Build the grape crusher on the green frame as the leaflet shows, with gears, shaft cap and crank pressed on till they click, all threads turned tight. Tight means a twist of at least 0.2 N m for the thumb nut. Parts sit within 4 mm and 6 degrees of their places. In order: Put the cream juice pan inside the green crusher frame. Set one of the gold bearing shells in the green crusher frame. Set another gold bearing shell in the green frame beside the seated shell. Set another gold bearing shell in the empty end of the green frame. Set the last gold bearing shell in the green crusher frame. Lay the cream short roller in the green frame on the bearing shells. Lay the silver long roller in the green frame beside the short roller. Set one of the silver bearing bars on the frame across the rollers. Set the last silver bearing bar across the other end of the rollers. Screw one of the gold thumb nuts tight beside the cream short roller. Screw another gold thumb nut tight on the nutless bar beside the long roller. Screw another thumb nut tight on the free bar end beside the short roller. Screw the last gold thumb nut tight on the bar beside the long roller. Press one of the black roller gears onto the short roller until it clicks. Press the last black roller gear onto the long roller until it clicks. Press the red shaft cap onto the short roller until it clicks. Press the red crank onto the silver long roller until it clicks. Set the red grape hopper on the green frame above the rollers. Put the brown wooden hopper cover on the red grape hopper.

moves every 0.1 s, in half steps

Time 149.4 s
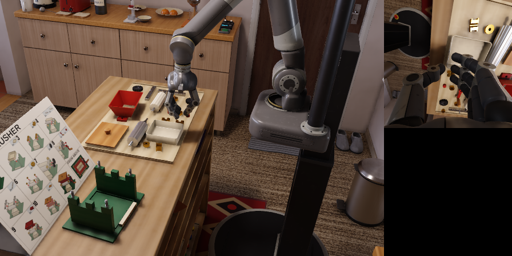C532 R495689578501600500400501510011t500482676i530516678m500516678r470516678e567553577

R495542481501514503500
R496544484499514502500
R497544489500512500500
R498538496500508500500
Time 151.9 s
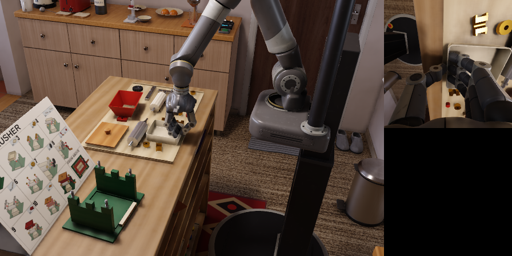C532 R494710574500600500403500522000t500487676i530509678m500509678r470509678e550560577

Rt500521488i500491495m500491495r500491495
Rt500519490
hold
R500496500
R500492500
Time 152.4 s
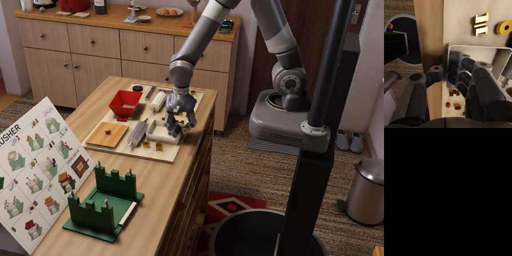C532 R494710574500600500403500522000t500489675i530509677m500509677r470509677e550559577

R500488500
R500482500
R500480500
R500482500
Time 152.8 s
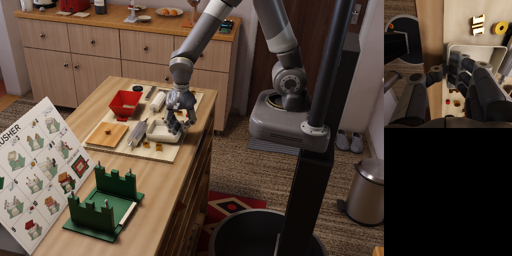C532 R494707574500600500403500522000t500489675i530510677m500509677r470509677e553558577

R500490500
hold
hold
hold
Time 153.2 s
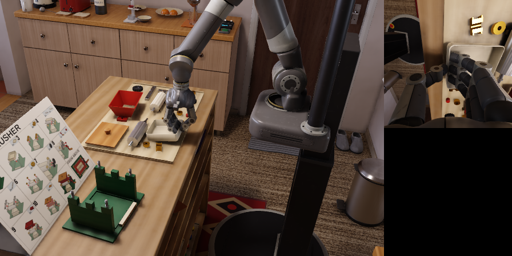C532 R494705574500600500403500522000t500489675i530510677m500510677r470509677e554558577

R500478500500492500500
R501456498500482500500
R506444494501468498500
R511440490501456498500
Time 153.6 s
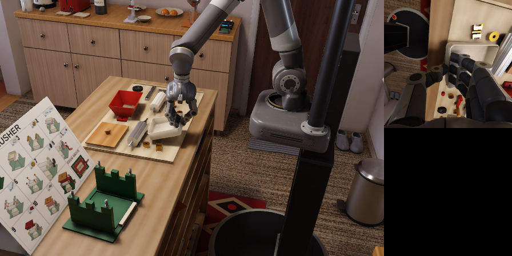C532 R495696573501600500400501504000t500489674i530510678m500510678r470510678e560555577

R514442485499450497500
R519448479499448497500
R523454472498450499500
R527460467497454498500
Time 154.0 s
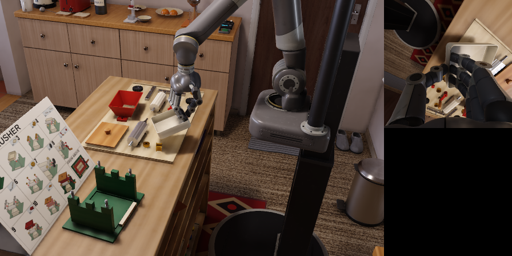C532 R499684568502600500406501465000t500489674i530510678m500510678r470510678e572552575

R522466474499466497500
R516472481499478497500
R508484491498488499500
hold
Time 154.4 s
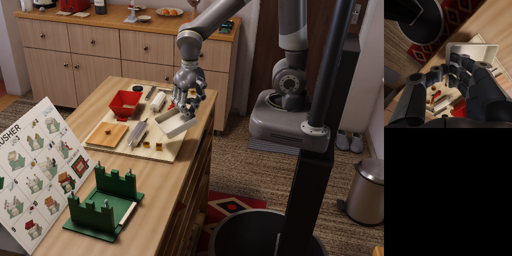C532 R503679565503600500413502451000t500489674i530510678m500510678r470510678e579550573

hold
hold
hold
Rt500517492i500489495m500489495r500489495 B500500496
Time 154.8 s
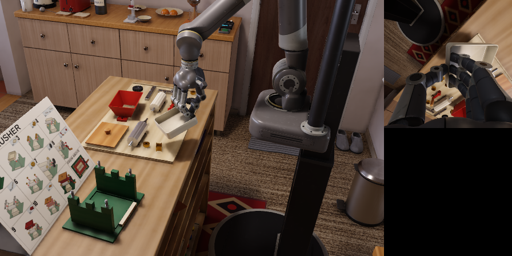C532 R502680565503600499413502452000t500489674i530510678m500510678r470510678e578550573

B500500490
B500500482
B500500475
B500500469
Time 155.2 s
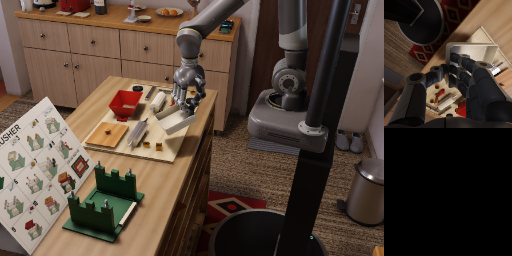C532 R502680571503600499410502457000t500489674i530510678m500510677r470510678e579550575

B500500463
B500500456
R501500503 B500500450
B500500445
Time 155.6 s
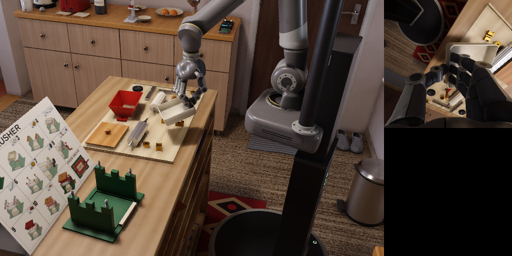C532 R504680584503600499405502468000t500489674i530510678m500510677r470510678e580550578

B500500440
B500500435
B500500431
B500500427
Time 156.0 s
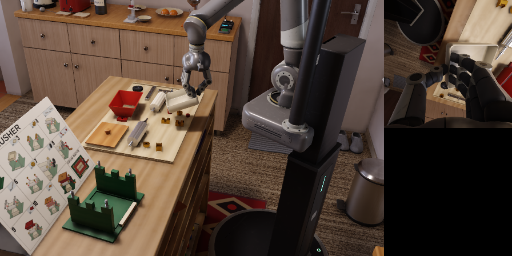C532 R510680607503600498400502491000t500489674i530510677m500510677r470510678e582550584

B500500425
B500500422
B500500420
R502498501 B500500418
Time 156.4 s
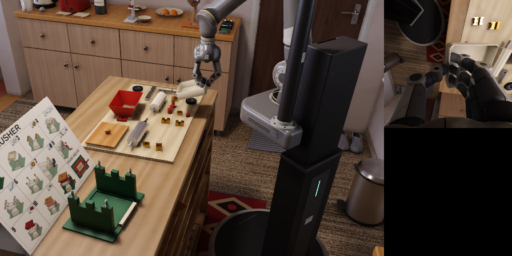C532 R520680627502600498401502512000t500489674i530510677m500510677r470510678e587550589

B500500418
B500500418
B500500419
B500500420
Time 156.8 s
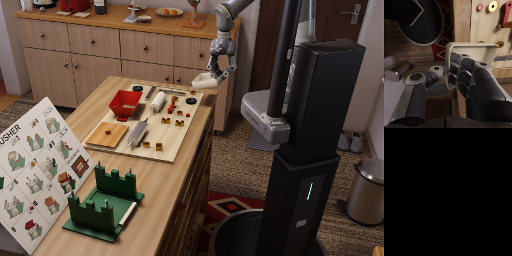C532 R541680650501600497408502540000t500489674i530510678m500510677r470510678e593550594

B500500422
Rt500516493 B500500423
B500500426
B500500431
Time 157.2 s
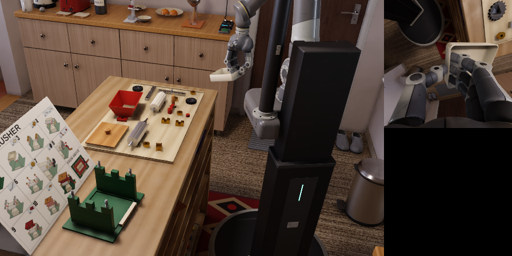C532 R562680663501600497420502560000t500489675i530510678m500510677r470510678e599550597

B500500435
B500500440
B500500444
R498500499 B500500449
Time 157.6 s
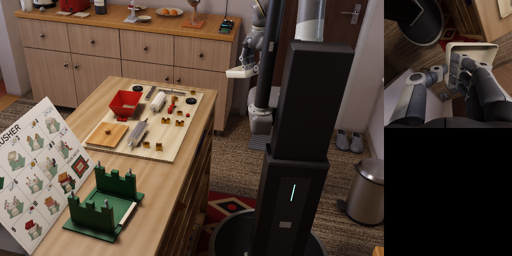C532 R580680670500600497432502574000t500489675i530510678m500510678r470510678e605550598

B500500455
B500500462
B500500468
R500498500 B500500475
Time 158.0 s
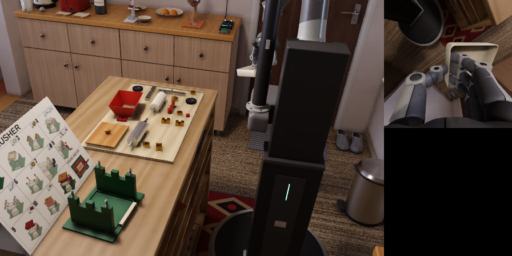C532 R591680672500600497441502581000t500489675i530510678m500510678r470510678e609550598

B500500482
R497498501 B500500489
hold
hold
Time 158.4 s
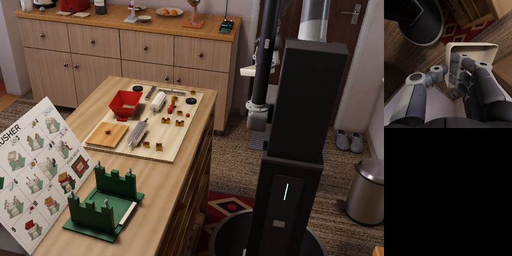C532 R594680673500600497443502582000t500489675i530510678m500510677r470510678e610550598

hold
B496500495
B484500480
B471501464
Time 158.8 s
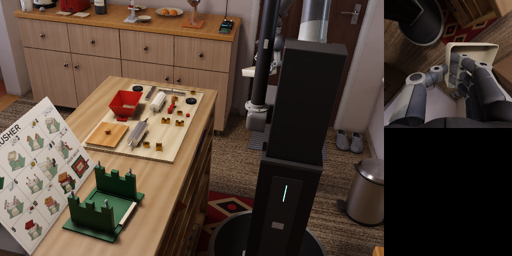C532 R596680671500600496445503584000t500489675i530510678m500510678r470510678e610550595

R501496494 B466501457
B471501464
B483500480
R500502504 B489500502
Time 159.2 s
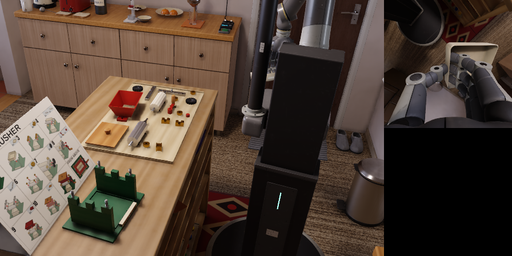C532 R603679659499600497454502589000t500489675i530510678m500510678r470510678e609550583

B483500524
R497498498 B471499538
B466499542
B473499532
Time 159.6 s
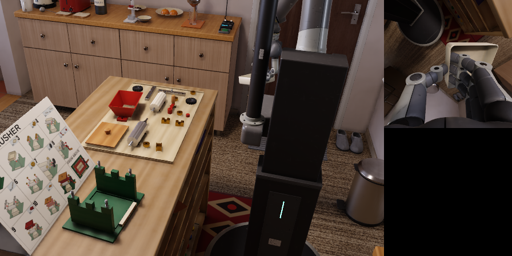C532 R589679648500600497446502584000t500489675i530510678m500510678r470510678e603550573

B488500515
B498500505
B501500508
B501500516
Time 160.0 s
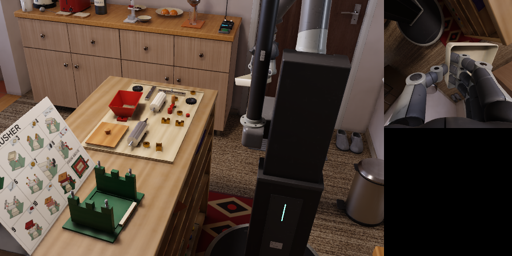C532 R585680645500600497443503582000t500489675i530510678m500510678r470510678e601550570

B500500524
B500500530
B500500536
B500500542
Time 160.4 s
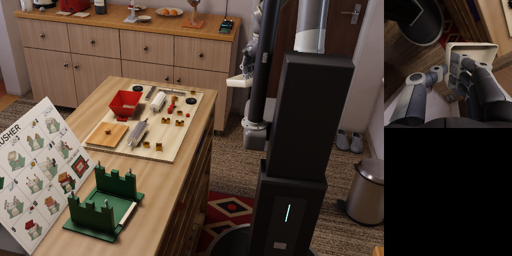C532 R576680643500600497436502577000t500489675i530510678m500510678r470510678e598550570

R498498499 B500500548
B500500554
B500500559
B500500563
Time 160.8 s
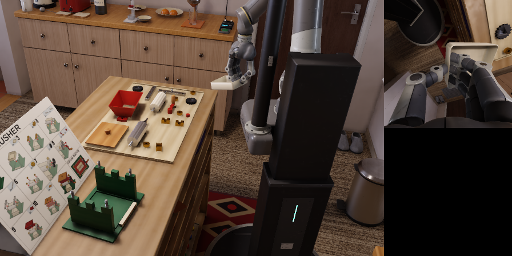C532 R556679637501600497422502563000t500489675i530510678m500510678r470510678e594550569

B500500567
B500500571
B500500574
B500500576
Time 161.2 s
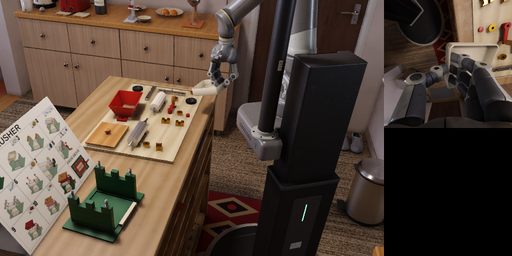C532 R536680625501600497410503544000t500489675i530510678m500510678r470510678e587550568

Rt500515494r500488495 B500500578
B500500581
R499500497 B500500582
B500500582
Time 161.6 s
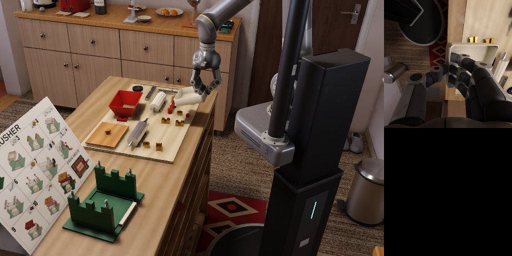C532 R517680606502600498402503520000t500489675i530510678m500510678r470510678e581550564

B500500582
B500500582
B500500581
B500500579
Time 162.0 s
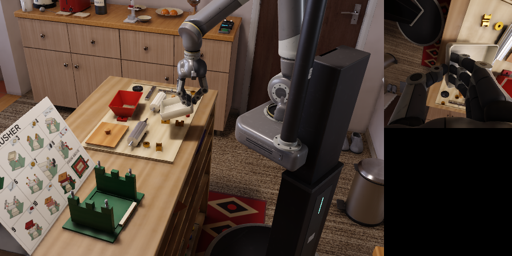C532 R503680583503600498400503495000t500489675i530510678m500510678r470510678e576550558

B500500576
B500500573
B500500570
B500500567
